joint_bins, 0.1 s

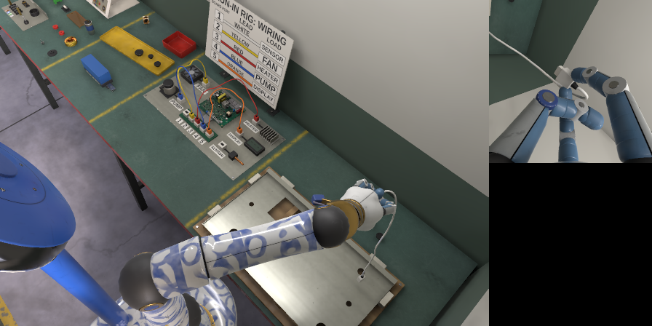R joints 4 -9 -24 97 27 45 -38, 529 -169 1314, 81 -1 -59, 59 -3 81, 23, tips 0 29 103, 15 1 147, -15 0 147. Torso joints 521. Base. Camera 14 -293 2118, 38 41 -83, 73 -68 0

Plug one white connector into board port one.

123 115 126 139 119 127 134 15 128 128 128 128 128 128 128 128 128 128 128 128 128
